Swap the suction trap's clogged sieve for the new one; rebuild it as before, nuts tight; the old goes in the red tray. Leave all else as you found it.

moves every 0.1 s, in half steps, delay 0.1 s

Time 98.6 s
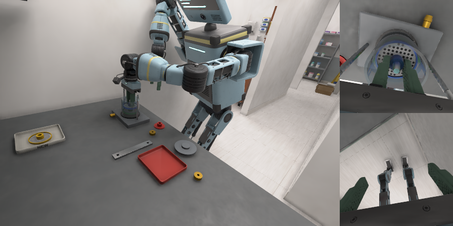C527 R486587508500600499457501590110e490468550 L459592450500600500434500576024e529540416

L500426500
L500430500e495460498
L500436500
L504446486
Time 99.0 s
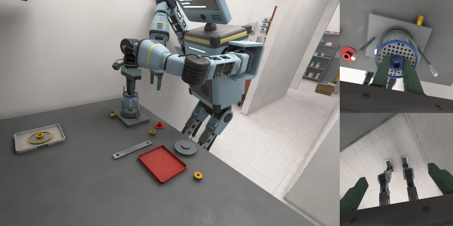C527 R486587508500600499457501590110e490468550 L459578450500600500435500576024e528534416

L508456468
L514474445
L520488426500502500500
L524498413500504500500
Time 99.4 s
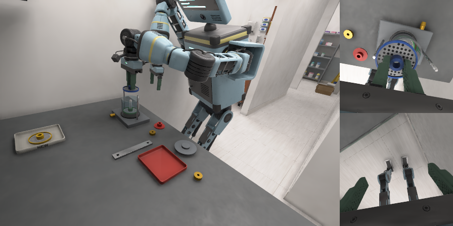C527 R486587508500600499457501590110e490468551 L462570441500600500435500576024e531529412

L524504408500504500500e542498460
L521518416e539502466
L518534432500502500500
L513558448
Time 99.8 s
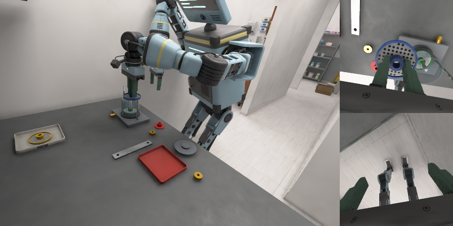C527 R486587508500600499457501590110e490468551 L467573421500600501437499578024e541531403

L512580458497502499500
L510590463
L509592466500502500500
L508590468e516534496
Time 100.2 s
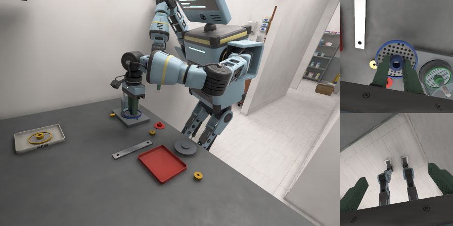C527 R486587508500600499457501590110e490468551 L469590414500600500438500578024e545537401

L505584475e511530499
L503572485e506528503
L502558495
L499540498
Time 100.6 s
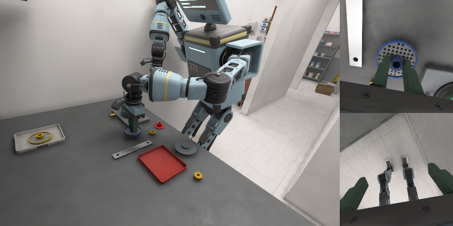C527 R486587508500600499457501590110e490468550 L471607409500600500438500578024e547545401

L503532501
L500512500
hold
L500500500
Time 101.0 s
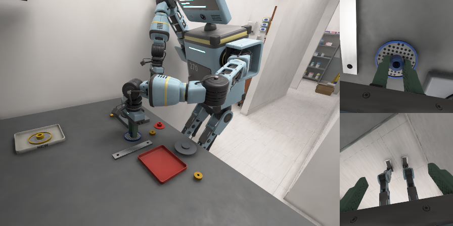C527 R486587508500600499457501590110e490468550 L470612409500600500438500578024e547548402

hold
L500500500500500500513
hold
hold
hold
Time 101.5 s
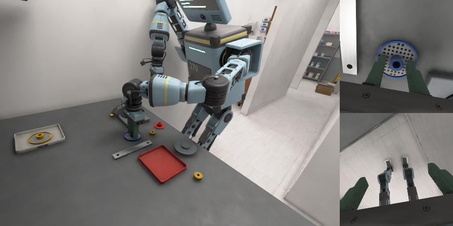C527 R486587508500600499457501590110e490468550 L470612409500600500438500578037e547548402

L500496500
L500472500
L499444503
L496422514
L493412524
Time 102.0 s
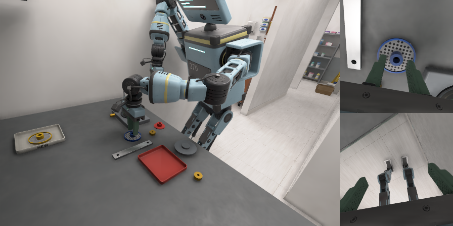C527 R486587508500600499457501590110e490468550 L470606409500600500438500578037e547545401

L492408532e487456500
L492410536e484454504
L490412537500498500500
L489418540
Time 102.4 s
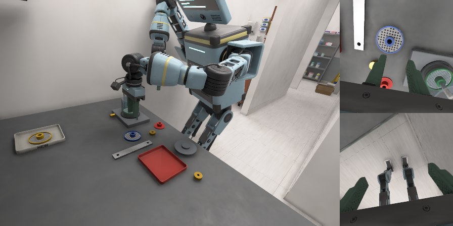C527 R486587508500600499457501590110e490468550 L469586415500600500438500579037e545536401

L487440552502498499500
L481464567
L478486582500496500500
L475498590e459494538
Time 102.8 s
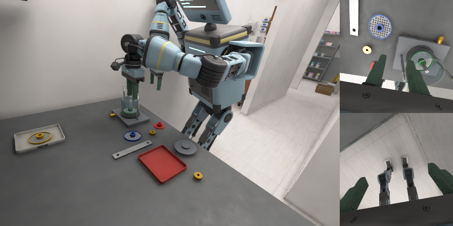C527 R486587508500600499457501590110e490468550 L466573427500600500437500578037e539531405

L476504587500496500500
L479510577
L487524557
L492532536
